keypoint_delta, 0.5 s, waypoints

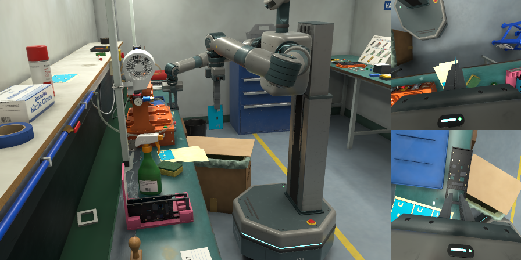R -164 604 2209, -4 95 31, 99 0 12, 20. L 76 393 1409, 0 100 -1, 11 -1 -99, 0. Base. Camera 632, -1 33 94, 100 3 0

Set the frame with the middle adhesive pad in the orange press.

R500513500500501500500501500 L500500500501500496500500505 B500500500
